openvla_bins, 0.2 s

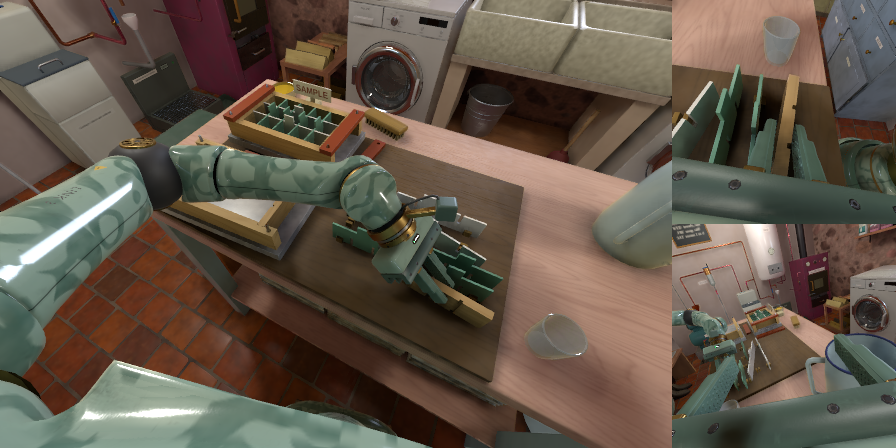R 548 -10 237, -65 -52 55, 75 -53 39, 110. L 168 103 434, 63 73 25, -57 66 -48, 20. Base. Camera 461, 0 -59 -81

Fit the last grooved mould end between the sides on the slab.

128 128 128 128 128 128 255 128 128 128 128 128 128 0 128 128 128
